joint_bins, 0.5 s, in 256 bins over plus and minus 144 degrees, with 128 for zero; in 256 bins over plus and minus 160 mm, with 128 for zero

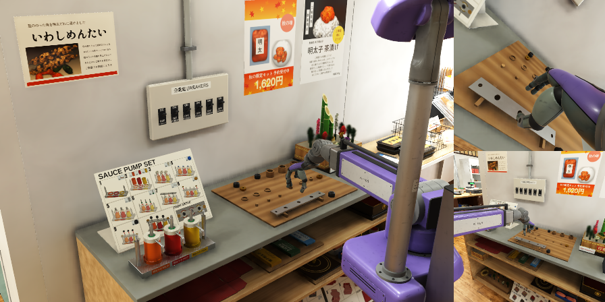R joints 1 88 40 15 -53 -24, 672 38 109, 0 1 -100, 95 31 0, 53, tips 15 13 122, 24 81 123, 6 82 123, -9 31 78, -18 32 70. Torso joints 630. Base. Camera -790 948 925, 86 -35 -36, -38 -92 0

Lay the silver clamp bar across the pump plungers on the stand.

130 126 133 129 130 126 147 128 128 128 128 128 128 128 128 128 128 128 128 128 128 128 128 128 128 128
